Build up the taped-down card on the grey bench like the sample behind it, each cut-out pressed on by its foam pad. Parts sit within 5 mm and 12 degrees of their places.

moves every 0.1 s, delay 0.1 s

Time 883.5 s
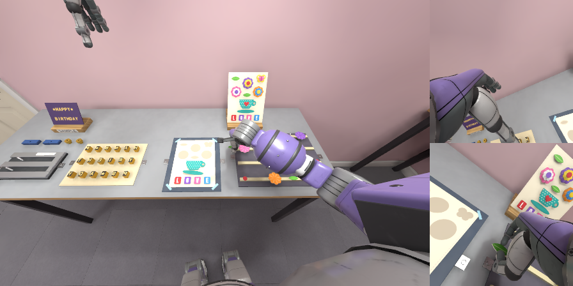C552 R521637353500600493499507600006t518531607i518560608m506544566r490542559e583590284 L432528358500600500520500402096t515512623i521394624m504394625r487393622e405526284 E489552

R447501496499500500500
R448503496499500500500
R447507495
R448509496499500500500
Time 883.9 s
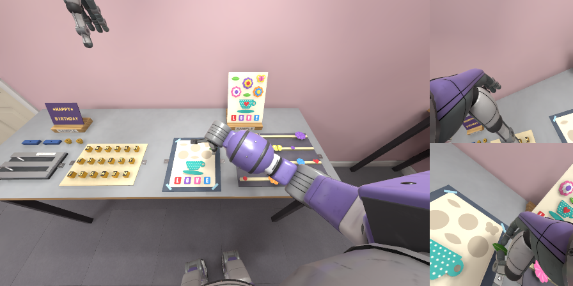C552 R499638352500600491499509600006t518531607i518560608m506544566r490542559e565593289 L432529358500600500520500402096t515512623i521394624m504394625r487393622e405526284 E489552

R455512496
R465513497
R477516498
R485515499500500501500
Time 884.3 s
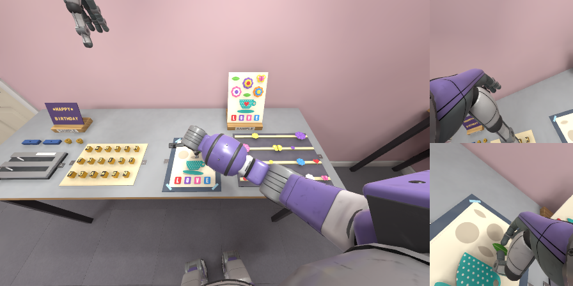C552 R481644350501600490499510600006t518531607i518560608m506544566r490542559e547594290 L432529358500600500520500402096t515512623i521394624m504394625r487393622e405526284 E489552

R493510499
hold
R500501500
hold
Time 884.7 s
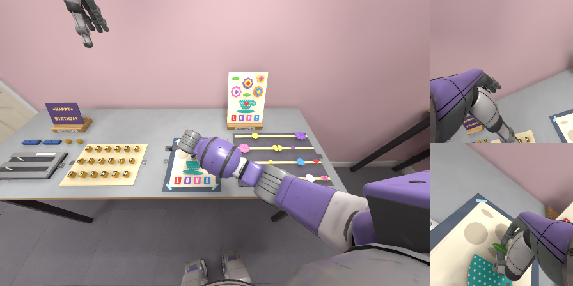C552 R478647350500600490499510600006t518531607i518560608m506544566r490542559e543594290 L432528358500600500520500402096t515512623i521394624m504394625r487393622e405526284 E489552

hold
R500506500499499500500t499503498e502499503
R501512500499498500500t499505497i501494498m500500499r500500499
R501512500500498500500t499506496i501493497m500500498r500501498
R500508500t500507496i502491496
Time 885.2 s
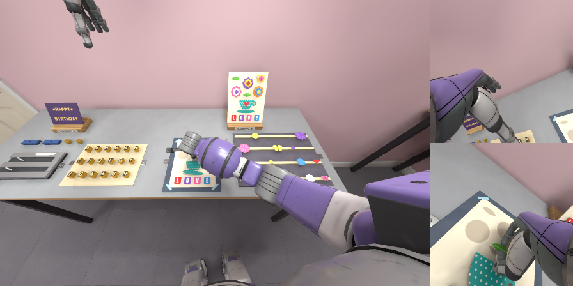C552 R479650350500599489498511599005t517532606i518560608m506544566r490542558e544594290 L432528358500600500520500402096t515512623i521394624m504394625r487393622e405526284 E489552

R500506500m500501498r500501498
R500506500
hold
hold
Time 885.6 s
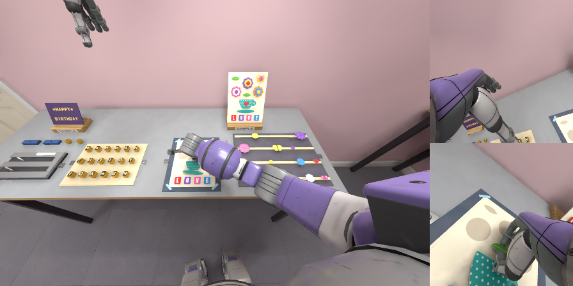C552 R478652350500600490497510599006t517532606i519560608m506545563r490543556e543594290 L432528358500600500520500402096t515512623i521394624m504394625r487393622e404526284 E489552

hold
hold
Rt500505497i501494498
Rt500502499i500498499
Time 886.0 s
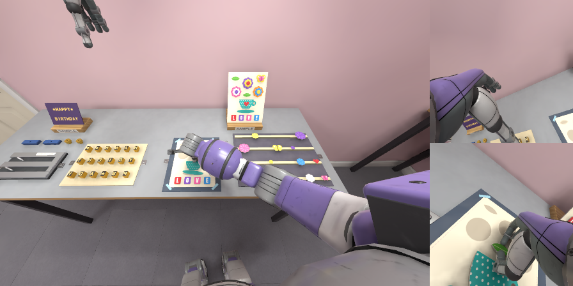C552 R478652350500600490497510599006t517532607i519560608m506545563r490543556e543594290 L432528358500600500520500402096t515512623i521394624m504394625r487393622e404526284 E489552

Rt500499500i500501500
Rt500498500
Rt500497500i500503500
Rt500497501
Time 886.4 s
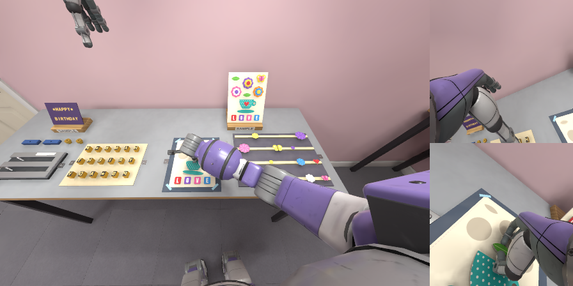C552 R479652350500599490497510599007t517531606i519560607m506545563r490543556e543595290 L432528358500600500520500402096t515512623i521394624m504394625r487393622e405526284 E489552

Rt500498500i499504501
Ri499504502
R500500500i499504503
R501495500t500501500i499505503
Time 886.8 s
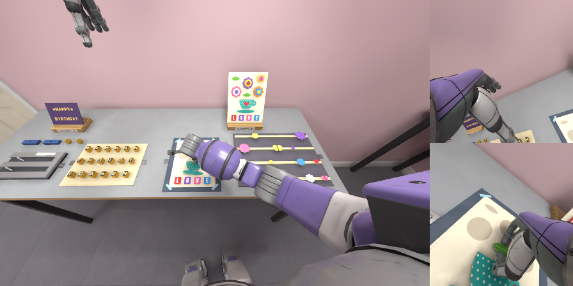C552 R478652350500599490497510599010t517528606i519561606m506545563r490543556e543595290 L432528358500600500520500402096t515512623i521394624m504394625r487393622e405526284 E489552

R501490500
R500491501m500499502r500499502
R500496500i500499499m500499505r500499505
Rm500500506r500499505
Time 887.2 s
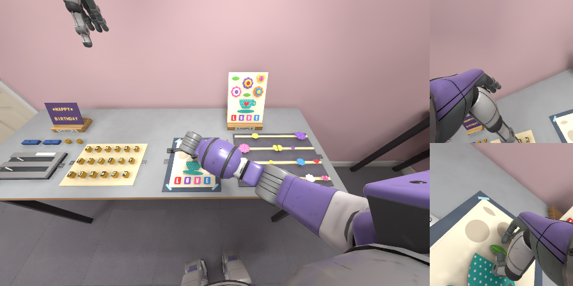C552 R479649350500599490497510599011t517529606i518566609m506545564r490543557e544594290 L432528358500600500520500402096t515512623i521394624m504394625r487393622e405526284 E489552

Rm500500506r500499505
R501498500t500497500i500502500m500500505r500499505
R505491499t500496500i499504500m500499504r500499504
R511483497m500499503r500499503
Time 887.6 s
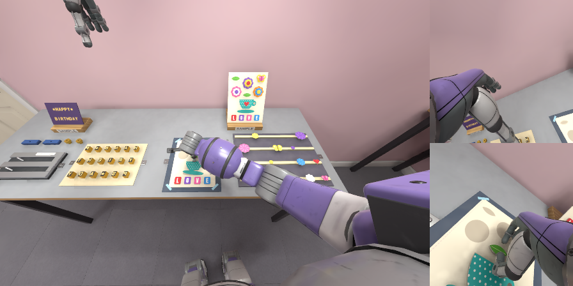C552 R479648350500599490497510599012t517528606i518566608m506544572r490541564e544594290 L432528358500600500520500402096t515512623i521394624m504394625r487393622e405526284 E489552

R521480494501500500500
R531481491
R542485488
R550487487501501500500e550499489
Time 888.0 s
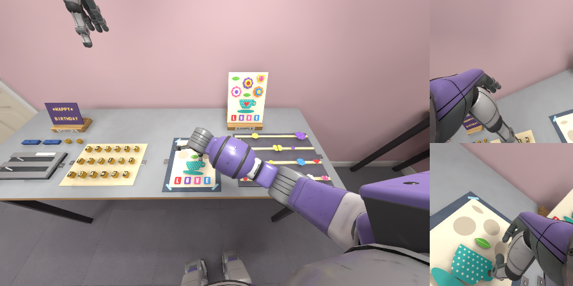C552 R489640347500600491497509600016t517525606i517569608m506543574r490540566e553595289 L432528358500600500520500402096t515512623i521394624m504394625r487393622e405526284 E489552

R554491486
R554494485501500499500
R554499485501500499500
R554500486
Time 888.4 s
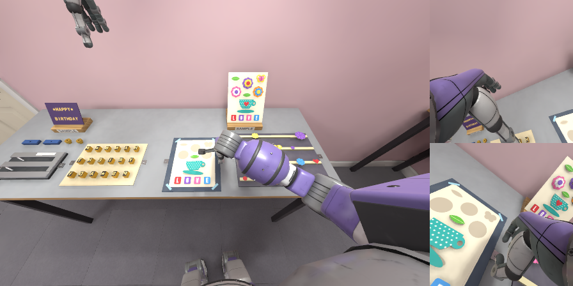C552 R508637342500600493498507600016t517525606i517569608m506543574r490540566e575595283 L432529358500600500520500402096t515512623i521394624m504394625r487393622e404526284 E489552

R554500486501500500500e551482478
R553500485e550476478
R553500485501501500500e548472477
R553500486e546466477
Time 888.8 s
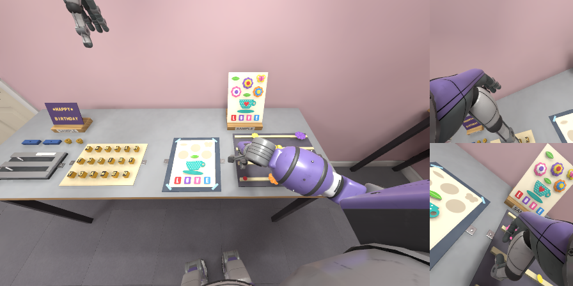C552 R534637335500600495498505600016t517525606i517569608m506543574r490540566e596587273 L432528358500600500520500402096t515512623i521394624m504394625r487393622e404526284 E489552

R553501485501500500500
R555500486502500500500
R554502485
R555503486501501500500
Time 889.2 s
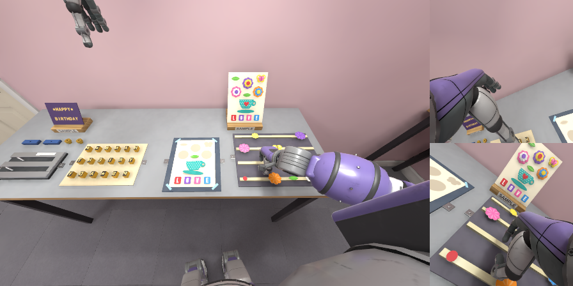C552 R553637330500600497498503600016t517525606i517569608m506543574r490540566e615571264 L432528358500600500520500402096t515512623i521394624m504394625r487393622e405526284 E489552

R553504486501501500500
R553507486
R544509488501500500500
R536510490
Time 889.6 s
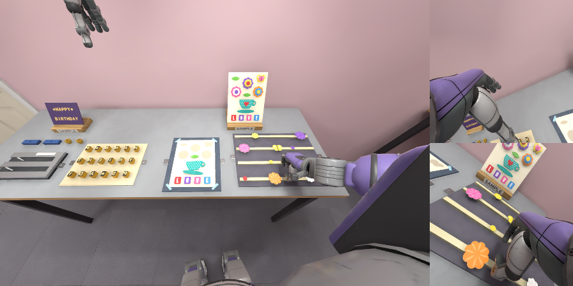C552 R579639323500600499499501600016t517525606i517569608m506543574r490540566e625548261 L432528358500600500520500402096t515512623i521394624m504394625r487393622e405526284 E489552

R525512493
R517512495
R509508497
R503503499501500499500
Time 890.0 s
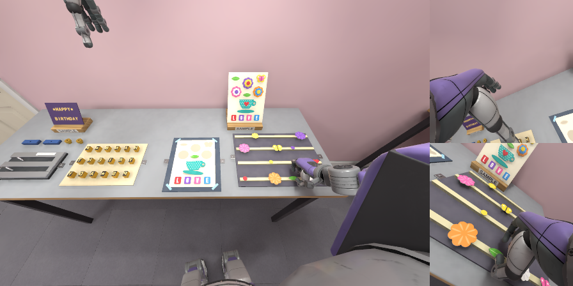C552 R588644320500600499499501600016t517525606i517569608m506543574r490540566e626540262 L432529358500600500520500402096t515512623i521394624m504394625r487393622e405526284 E489552

hold
hold
R499507500
R498513500
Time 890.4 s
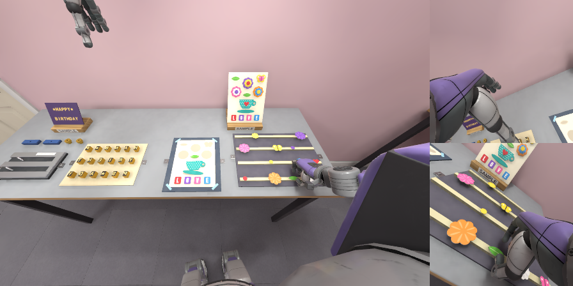C552 R588644320500600500499500600016t517525606i517569608m506543574r490540566e626540262 L432528358500600500520500402096t515512623i521394624m504394625r487393622e405526284 E489552

R499513500
R500508500
R500504500
hold
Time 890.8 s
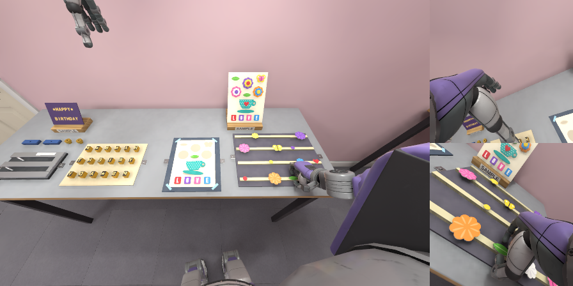C552 R588649320500600500499500600016t517525606i517569608m506543574r490540566e625547259 L432528358500600500520500402096t515512623i521394624m504394625r487393622e405526284 E489552

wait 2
Rt500505500i501495500
hold
Ri501495500
Rt500502500i500495500
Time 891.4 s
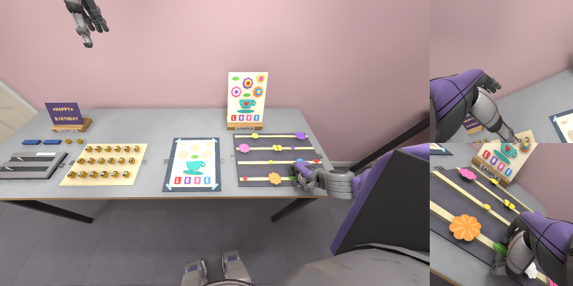C552 R588649320500600500499500600011t517529607i518565608m506543574r490540566e625547259 L432528358500600500520500402096t515512623i521394624m504394625r487393622e405526284 E489552

Ri500495500
Rt500501500i500495500
Rt500503500i501495500
Rt500504500i500500499
Rt500500499i500498499
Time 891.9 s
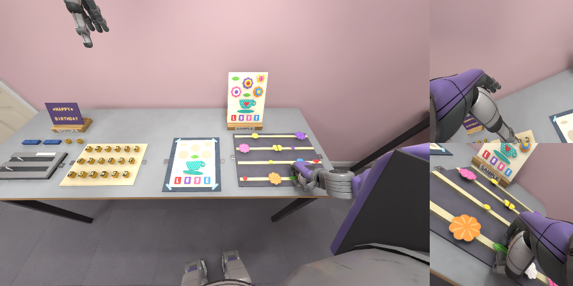C552 R588649321500600500499500600005t517531607i518560609m507543574r490540566e625547259 L432528358500600500520500402096t515512623i521394624m504394625r487393622e405526284 E489552

Rt501502498i501496498m500500498r500500498
R500499500i501495498m500500497r500500497
R500495500m500500497
R497489501t499503499m500500497r500500497
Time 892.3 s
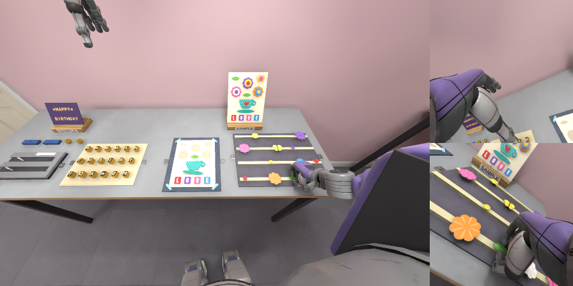C552 R588649320500600500499500600005t518532606i518560608m507543572r490540564e625547259 L432529358500600500520500402096t515512623i521394624m504394625r487393622e405526284 E489552

R493484503m500500497r500500497
R485483506m500500497
R476484509
R465485514m500501498r500501498
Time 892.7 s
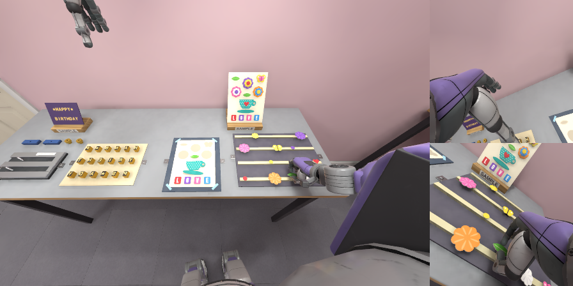C552 R585643322501600500499500600005t518532607i518560608m507543569r490540561e626543261 L432528358500600500520500402096t515512623i521394624m504394625r487393622e405526284 E489552

R457487517e491539499
R451491519e484550503
R448494520
R447496521
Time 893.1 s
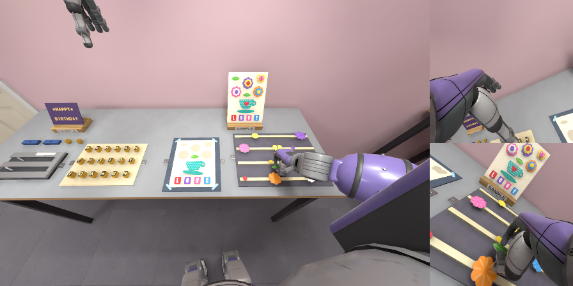C552 R565638329500600500499500600005t518532607i518560608m507544567r490541559e622558261 L432528358500600500520500402096t515512623i521394624m504394625r487393622e404526284 E489552

R449499520
R448500520
R450500520
R449500520
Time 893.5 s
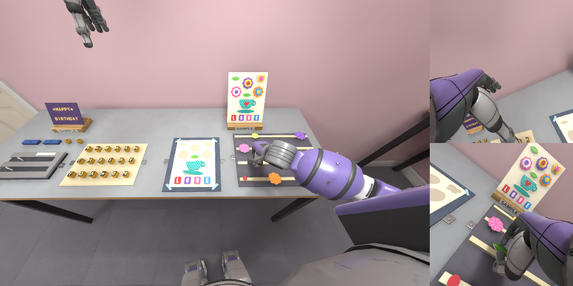C552 R544637338501600500499500600005t518532607i518560608m507544567r490541559e607579267 L432529358500600500520500402096t515512623i521394624m504394625r487393622e405526284 E489552

R449500520e455525526
R450500519e455519526
R449500520e453515525
R450500520
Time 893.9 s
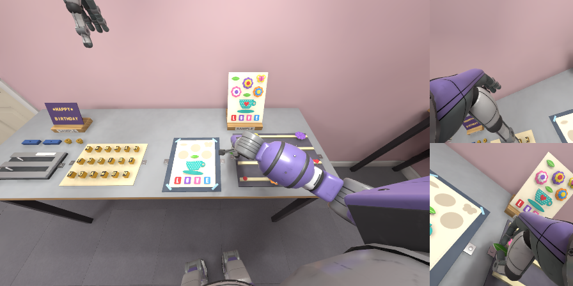C552 R525637345501600500499500600005t518532607i518560608m507544567r490541559e588591278 L432528358500600500520500402096t515512623i521394624m504394625r487393622e405526284 E489552

R450499520
R449500520
R450500519
R449500520
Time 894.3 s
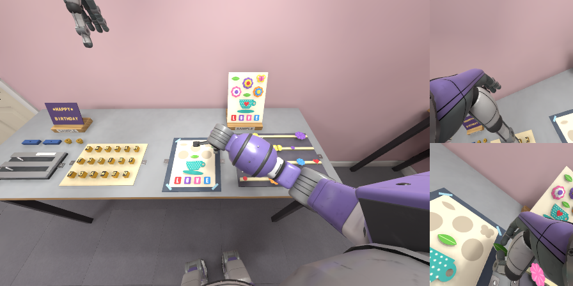C552 R501637355501600500499500600005t518532607i518560608m507544567r490541559e567594287 L432529358500600500520500402096t515512623i521394624m504394625r487393622e405526284 E489552

R450502519
R449504520e449487516
R450507520e448482514
R453510518e450478513
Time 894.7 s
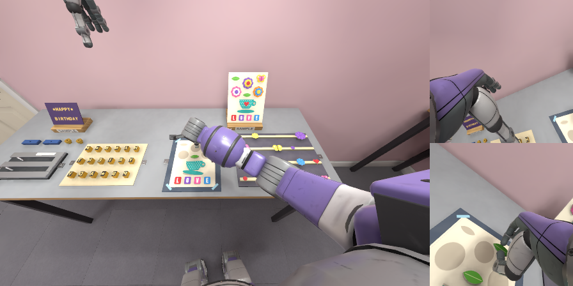C552 R479638363501600500499500600005t518532607i518560608m507544567r490541559e545591294 L432528358500600500520500402096t515512623i521394624m504394625r487393622e405526284 E489552

R460513515500500501500e455474512
R472516511e464476509
R482516508e472480505
R491514505e481488502
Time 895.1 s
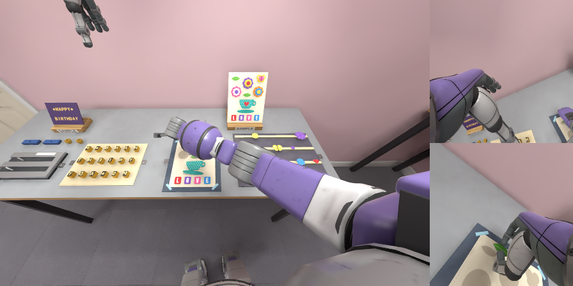C552 R464644369501600499499501600005t518532607i518560608m507544567r490541559e525581299 L432528358500600500520500402096t515512623i521394624m504394625r487393622e405526284 E489552

Re492495501
hold
hold
hold
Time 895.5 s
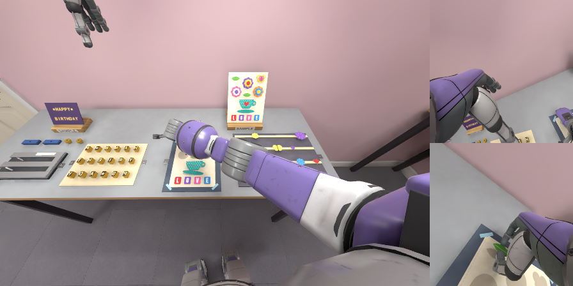C552 R462646370500600500499500600005t518532607i518560608m507544567r490541559e520577300 L432528358500600500520500402096t515512623i521394624m504394625r487393622e405526284 E489552

R500501500
R500502500
R499507499500497500500
R499512499500494500500e498498501
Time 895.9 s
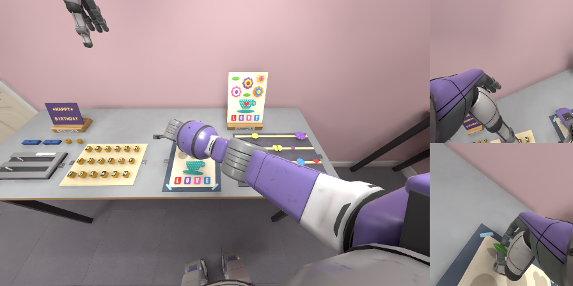C552 R462647370500600500498500600005t518532607i518560608m507544567r490541559e520577300 L432528358500600500520500402096t515512623i521394624m504394625r487393622e405526284 E489552

R499512499e497496502
R500508501e496496501
R499507500e495498499
R500506500e495498499
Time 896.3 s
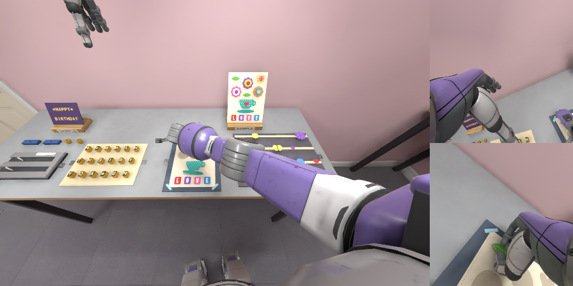C552 R462652369500600500493500600005t518532607i518560608m507544567r490541559e519576300 L432529358500600500520500402096t515512623i521394624m504394625r487393622e405526284 E489552

R500505500e497498499
R500504500500500500500e498499499
hold
hold
